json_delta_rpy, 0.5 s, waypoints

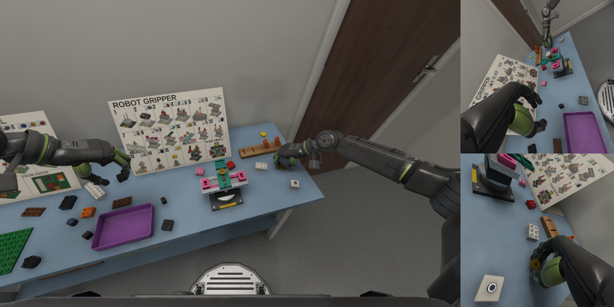R 520 -225 837, 1 -1 -100, 50 87 0, 13, tips 14 34 124, 25 62 125, 5 61 124, -10 40 61, -21 40 55. L 338 306 1038, 1 0 -100, -64 77 0, 31, tips 15 -24 124, 24 -70 126, 6 -70 125, -10 -40 66, -21 -39 59. Base. Head 0 49. Camera 100 1 1403, 66 0 -75, 0 -100 0

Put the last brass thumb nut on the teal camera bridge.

{"right": {"position": {"x": -4.3, "y": 7.7, "z": 43.9}, "rotation": {"roll": 0.0, "pitch": 0.0, "yaw": 1.5}, "grip": 0.00, "thumb": {"thumb_x": 4.1, "thumb_y": 29.1, "thumb_z": -12.6}, "index": {"index_x": -4.1, "index_y": -17.5, "index_z": -6.7}, "middle": {"middle_x": 0.3, "middle_y": -13.8, "middle_z": -6.4}, "ring": {"ring_x": 0.0, "ring_y": 0.5, "ring_z": -3.5}, "little": {"little_x": -0.2, "little_y": 0.5, "little_z": -2.3}}, "left": {"grip": 0.33, "thumb": {"thumb_x": 0.6, "thumb_y": 0.0, "thumb_z": 0.3}, "index": {"index_x": 0.2, "index_y": -0.2, "index_z": 0.0}, "middle": {"middle_x": 0.0, "middle_y": 0.1, "middle_z": 0.0}, "ring": {"ring_x": 0.0, "ring_y": -0.1, "ring_z": 0.1}, "little": {"little_x": 0.4, "little_y": -0.5, "little_z": -0.4}}, "base": {"forward": -0.1, "left": 0.1, "turn_left": 0.0}, "head": {"pan": -0.1, "tilt": -0.1}}
